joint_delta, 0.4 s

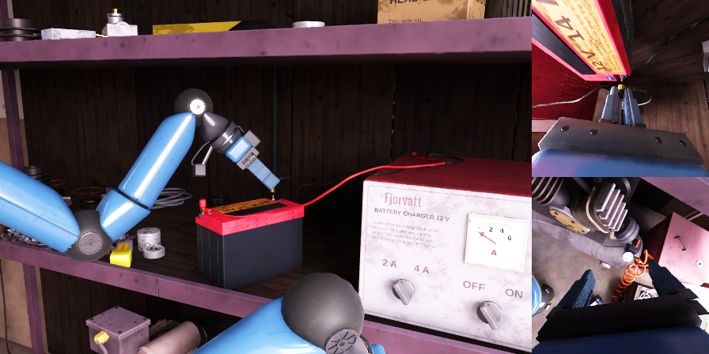R joints 8 31 91 20 -99 104, 671 -225 806, 40 28 -87, 90 -31 31, 94. L joints 9 45 99 10 -99 -8, 731 286 998, 70 -5 -71, 7 100 0, 11. Torso joints 492. Camera 401 -655 1216, 32 93 -21, 95 -32 0

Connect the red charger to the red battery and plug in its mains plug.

L502480510504529498489
